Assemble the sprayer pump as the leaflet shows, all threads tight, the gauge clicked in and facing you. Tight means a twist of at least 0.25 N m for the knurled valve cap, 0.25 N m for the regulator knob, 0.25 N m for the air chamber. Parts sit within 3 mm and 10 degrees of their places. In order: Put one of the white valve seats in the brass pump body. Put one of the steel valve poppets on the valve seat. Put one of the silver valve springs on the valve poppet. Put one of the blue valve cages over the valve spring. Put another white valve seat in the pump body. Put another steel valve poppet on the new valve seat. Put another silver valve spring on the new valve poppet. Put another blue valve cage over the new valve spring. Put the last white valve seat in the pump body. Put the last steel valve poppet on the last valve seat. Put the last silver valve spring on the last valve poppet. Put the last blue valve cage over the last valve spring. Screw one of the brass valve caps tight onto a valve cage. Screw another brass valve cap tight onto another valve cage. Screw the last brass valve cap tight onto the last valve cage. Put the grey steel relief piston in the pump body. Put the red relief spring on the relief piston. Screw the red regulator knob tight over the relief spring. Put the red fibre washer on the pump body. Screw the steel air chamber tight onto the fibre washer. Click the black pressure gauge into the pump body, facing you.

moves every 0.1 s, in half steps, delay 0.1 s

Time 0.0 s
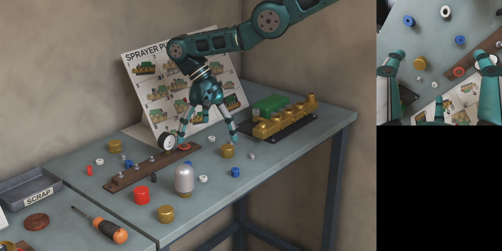C526 R501652566500600500414500551148t500416653i573542653m427542653e542569550

hold
R501502502500496500500t500506500i495497500m505497500
R499504503500490500500t500512500i490494500m510494500
R499506506501480502500i490494500m510494500
R501506509502472503500t500509500i491495500m509495500
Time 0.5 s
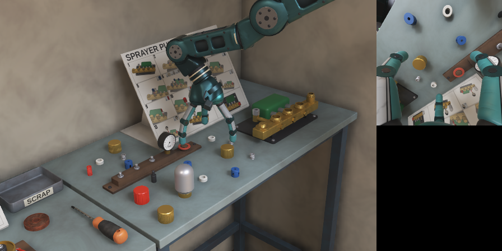C526 R501653567499600500410499544131t500426653i564537653m436537653e540567550

R505508511501466502500t500506500i491495500m509495500
R505508511500464500500t500505500i491495500m509495500
R508506512500464500500t500505500i491495500m509495500
R508506512499464498500t500507500i491495500m509495500
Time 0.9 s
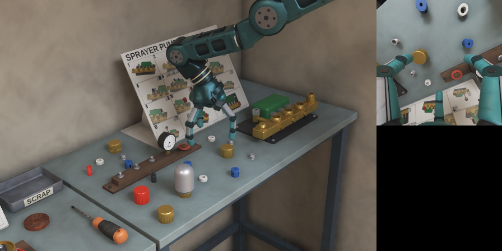C526 R502654570498600500402498518110t500433653i554531653m446531653e541569549

R510508512501464497500t500508500i490495500m510495500
R510504512502464499500t500508500i490494500m510494500
R514506510501464497500t500508500i490494500m510494500
R512504511501464497500t500508500i490494500m510494500
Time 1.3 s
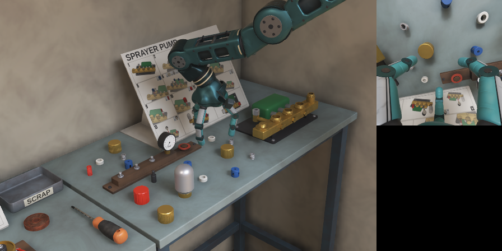C526 R505656572500600499400500491087t500443653i543525653m457525653e544573547

R511504510499464498500t500508500i490494500m510494500
R511504510498466497500t500508500i489494500m511494500
R511504510498466497500t500511500i489494500m511494500
R513502508499464498500t500512500i489493500m511493500
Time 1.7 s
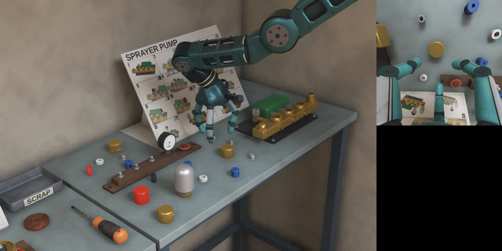C526 R507656575503600498407502464061t500453653i530518653m469518653e547578545

R516502506499464498500t500512500i493496500m507496500
R516502506499464498500t500513499i494497499m506497499
R519500504499464498500t500513499
R523498502498464501500t500502499i496498499m504498499
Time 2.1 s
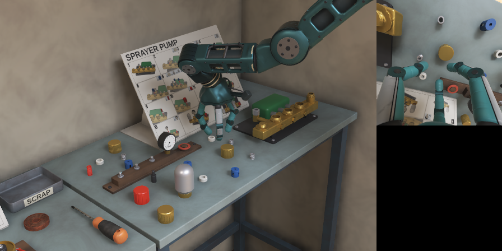C526 R511656576504600498420502440038t500469652i523513652m477513652e554585542

R525496503498464501500t500503498i492495497m508495497
R532494501498464501500t500503500i499500500m501500500
R537490498499464503500t500503501
R541486497499464503500
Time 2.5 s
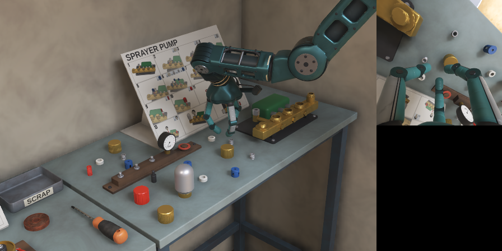C526 R518655576504600498439500420031t500473652i519511652m481511652e566595538

R544484495499464503500i501500500m499500500
R549482495499464503500t500503498i495497498m505497498
R554478491500464504500t500503500i501500501m499500501
R557476492500464504500t500503499i498499499m502499499
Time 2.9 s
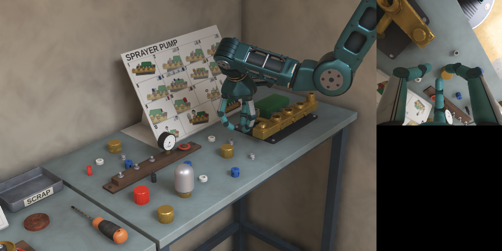C526 R528651575501600498464499407028t500475651i518510651m482510651e581602533

R558476491501464502500t500505499i495497498m505497498
R560474490501464502500t500500501i502501501m498501501
R558474491503464501500t500499501
R559476493503464501500
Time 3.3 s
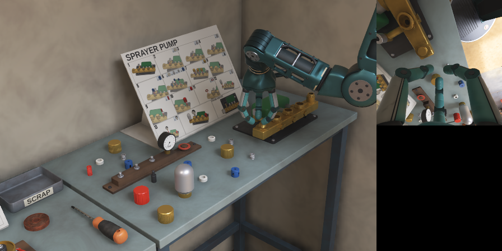C526 R541645573500600500490500400028t500477652i519511652m481511652e596606526

R555478493500466500500
R551482493500466500500
R540486496500472500500
R528492499500482500500
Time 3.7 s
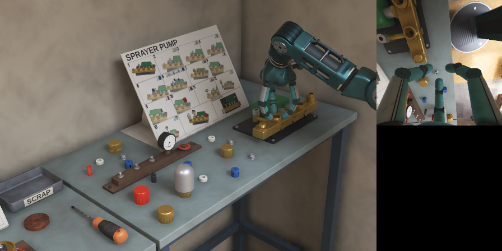C526 R552641571500600500515500401031t500476652i521512653m479512653e607607521

R514496500500490500500
hold
hold
hold
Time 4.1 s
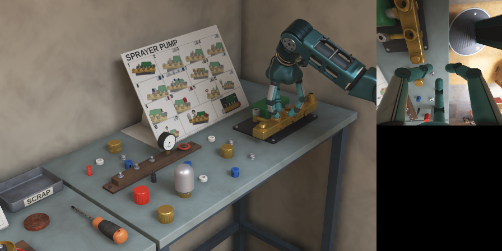C526 R554640571500600500520500402031t500476652i521512653m479512653e609607520

B500500502
B501500507
B503500515
B504500523
R497500499 B505500530
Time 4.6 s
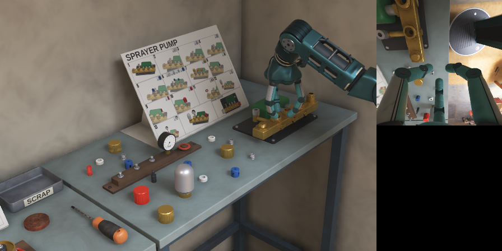C526 R552640569500600500522500403031t500476652i521512653m479512653e607607519

B506500537
R499500498 B507500544
B508500550
B509500555
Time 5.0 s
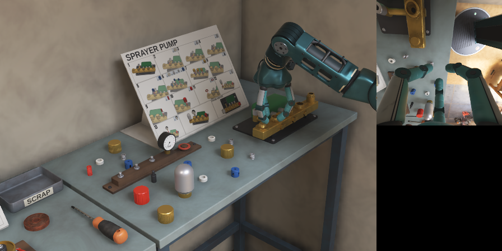C526 R543640562500600500534500406031t500476652i521512653m479512653e604607519

B510501561
B511501566
B511501570
B512501573
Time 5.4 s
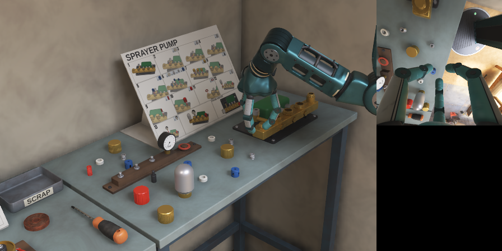C526 R530640547500600500551500414031t500476652i521512653m479512653e598607517

B513501577
B513501579
B513501582
R500500498500498500500 B513501583
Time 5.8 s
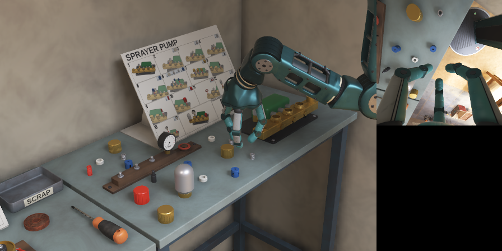C526 R519640526500600500570500428031t500476652i521512653m479512653e593607513

B514501583
B514501582
B514501583
B513501582
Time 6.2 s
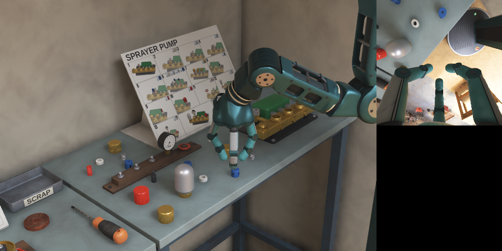C526 R513640502500600500586500449031t500476652i521512653m479512653e588607507

B513501579
B512501576
B512501572
B511501569
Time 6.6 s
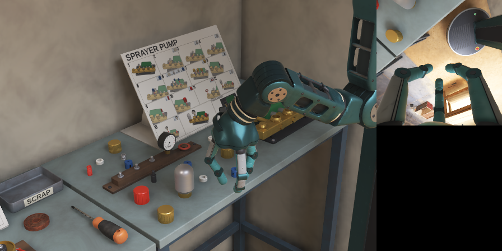C526 R514640478500600500596500471031t500476652i521512653m479512653e584607501

B510501564
B510501559
B509501553
R499500502 B508501547
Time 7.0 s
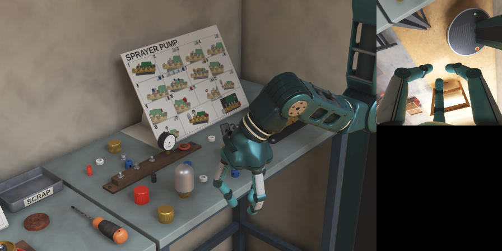C526 R518640460500600500599500490031t500476652i521512653m479512653e583607496

B506501540
R500500500500502500500 B505501534
B504501527
R500498503 B504501520
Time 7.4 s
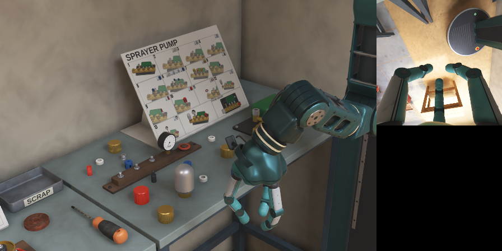C526 R522640449500600500600500501031t500476652i521512653m479512653e582607493

B502501512
B501501505
B500501499
B501501492
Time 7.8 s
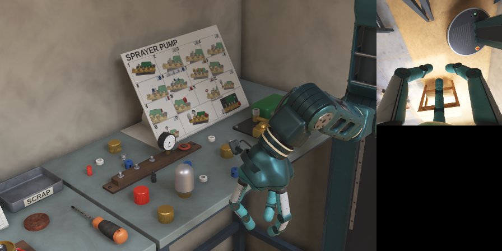C526 R523640446500600500600500504031t500476652i521512653m479512653e582607492

B502501485
B503501478
B503500472
B504500466
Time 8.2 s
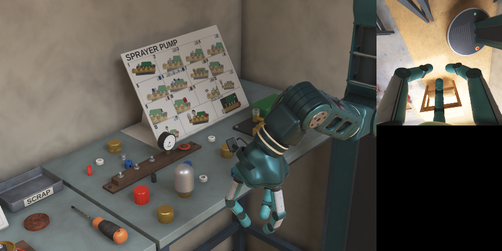C526 R520640449500600500600500499031t500476652i521512653m479512653e581607492

R499500501 B505500460
B506500455
B506500449
B507500444
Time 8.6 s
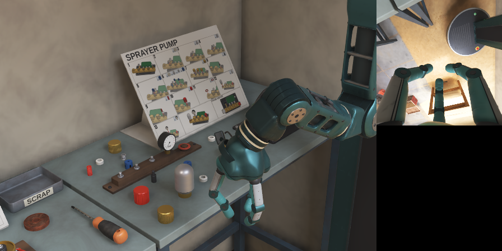C526 R512640457500600500599500486031t500476652i521512653m479512653e578607492

B507500440
B508500435
B509500431
R499500502 B509500427
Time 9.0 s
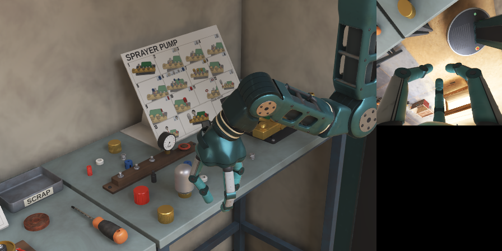C526 R502640471500600500595500469031t500476652i521512653m479512653e573607493

B509500423
B510500420
B511500417
B511500414
